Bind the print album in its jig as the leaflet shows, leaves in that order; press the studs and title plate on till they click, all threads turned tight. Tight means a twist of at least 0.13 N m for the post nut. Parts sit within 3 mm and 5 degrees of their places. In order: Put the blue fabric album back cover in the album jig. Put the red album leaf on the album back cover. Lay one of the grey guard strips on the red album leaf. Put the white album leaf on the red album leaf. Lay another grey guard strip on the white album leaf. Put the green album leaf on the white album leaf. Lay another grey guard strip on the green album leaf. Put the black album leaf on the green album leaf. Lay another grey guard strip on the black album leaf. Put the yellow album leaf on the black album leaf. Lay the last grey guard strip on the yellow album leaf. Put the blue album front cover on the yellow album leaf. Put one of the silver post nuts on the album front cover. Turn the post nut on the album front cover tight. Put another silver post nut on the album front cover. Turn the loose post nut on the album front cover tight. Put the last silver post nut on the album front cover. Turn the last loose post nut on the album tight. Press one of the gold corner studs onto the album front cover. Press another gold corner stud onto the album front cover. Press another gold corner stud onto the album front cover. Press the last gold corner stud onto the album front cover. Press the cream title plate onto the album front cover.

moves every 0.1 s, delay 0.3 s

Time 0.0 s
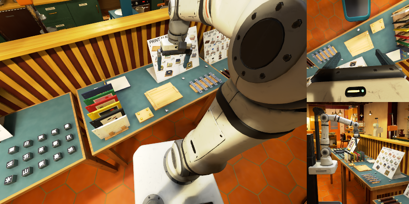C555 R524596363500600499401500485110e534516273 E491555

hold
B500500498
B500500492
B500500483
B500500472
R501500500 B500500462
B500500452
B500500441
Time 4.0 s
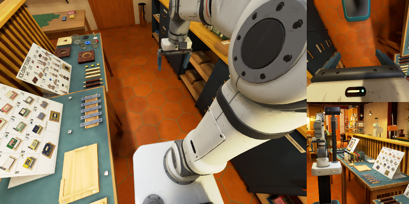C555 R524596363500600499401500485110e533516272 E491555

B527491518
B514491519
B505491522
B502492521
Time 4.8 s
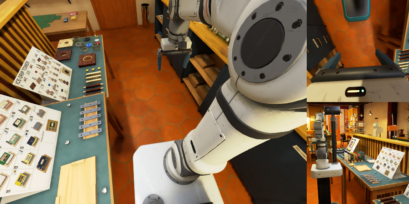C555 R524596363500600499401500485110e534516273 E491555

R498501501 B501493562
B501493573
B502493582
B501493591
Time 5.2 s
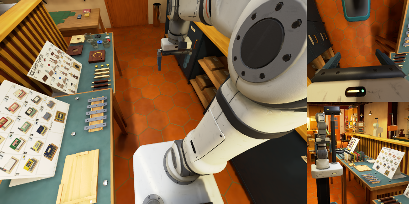C555 R524596363500600499401500485110e534516273 E491555

B500493599
R501499498 B502495606
B503496613
R497501502 B501494617
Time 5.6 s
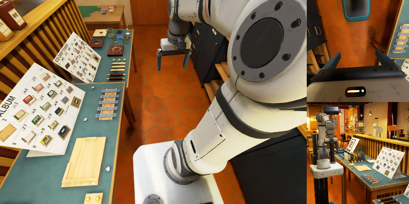C555 R523596363500600499401500485110e534516274 E491555

R503499498500499500500 B501495621
B503499618
R494502504 B501496617
B498494614
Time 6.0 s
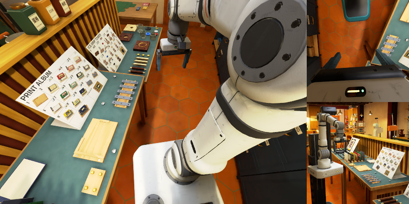C555 R523596363500600499401500485110e533516274 E491555

B502500604
B501500604
B499496598
R508497495 B501500594
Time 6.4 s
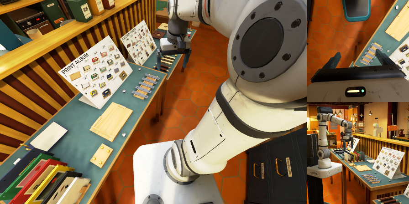C555 R522595363500600499401499484110e533516275 E491555

B501502589
B498498583
B500501575
B502504566
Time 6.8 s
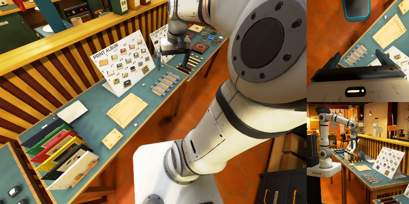C555 R523596363500600499401500484110e535516273 E491555

R496502503 B501501559
B501501554
B502503545
R496502502500501500500 B501502536
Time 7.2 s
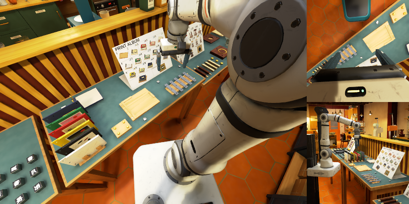C555 R524596363501600498401500484110e535516273 E492555

R502500500 B501502527
hold
hold
R501500500
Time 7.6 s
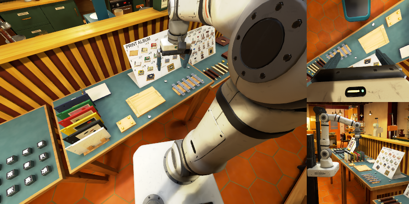C555 R523596363500600499401500485110e534516274 E491555

hold
hold
hold
hold
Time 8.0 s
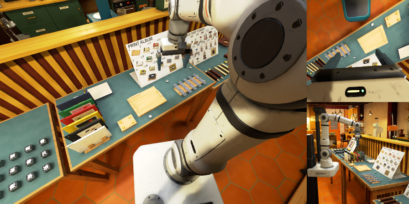C555 R524596363500600499401500485110e534516273 E491555

hold
B500500500 E501500
E514495
E538487
E561479
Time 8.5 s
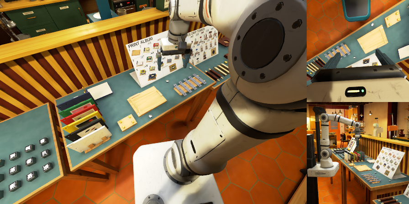C555 R524596363500600499401500485110e534516273 E491555

E568477
E551483
hold
hold
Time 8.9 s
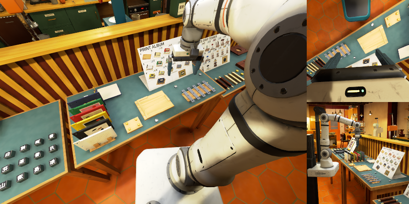C552 R540597359500600499400500498110e539517269 E499552

hold
hold
hold
hold
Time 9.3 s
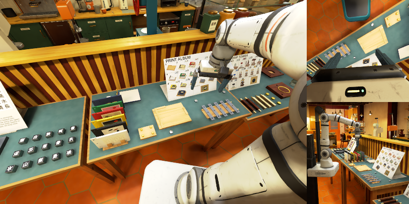C549 R561598350500600499401500515110e545518261 E509549

R489504505500499500460
R477509510500498500460
R464514516500497500460
R455517520500496500460
R448519523500494500460
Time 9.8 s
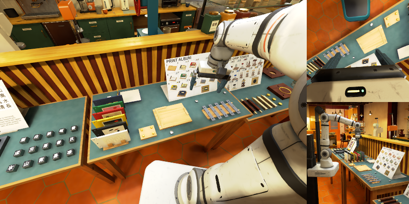C549 R559599351500600499401500515105e545518262 E509549

R444521525500494500460
R443521525501494501460
R443522525501494501466
R443521525500494501500
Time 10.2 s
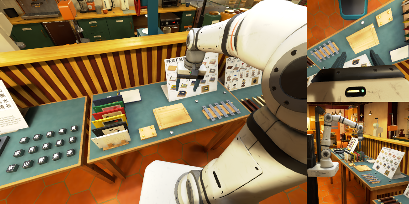C549 R539607360501600499400501508069e544518270 E509549

R443521526500494501500
R444522526500495501500
R443522525501495500500
R443522525501495500500
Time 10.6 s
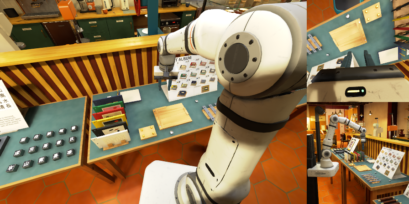C549 R514616370501600499400501499033e538522286 E509549

R443521525500496501500
R444521526500496501500
R443522526501495501500
R443522525501495501500
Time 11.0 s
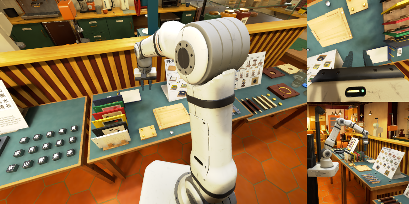C549 R489626381502600499400501491030e526529302 E509549

R443521526500495501500
R444521526500495501500
R445522525501495500500
R452522522501495500500
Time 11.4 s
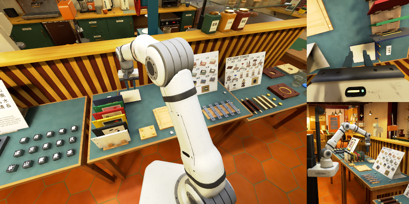C549 R464635392501600499401501484030e511543316 E509549

R461522518500495501500
R476523512
R488521506
R496512502
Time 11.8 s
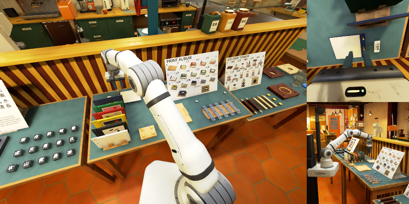C549 R442645402502600499403501477030e496563328 E509549

R500504501
hold
hold
R500511499
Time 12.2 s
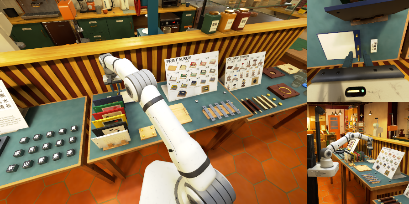C549 R437652404501600499403501475030e491574332 E509549

R500522499501500500500
R499526499
R500522500
R500521500
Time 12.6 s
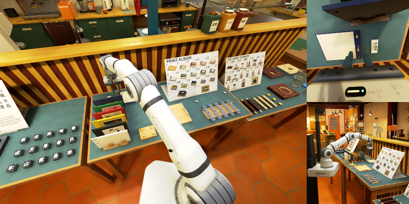C549 R437655404501600499403501475030e490575332 E509549

R500519500
R500511500
hold
hold
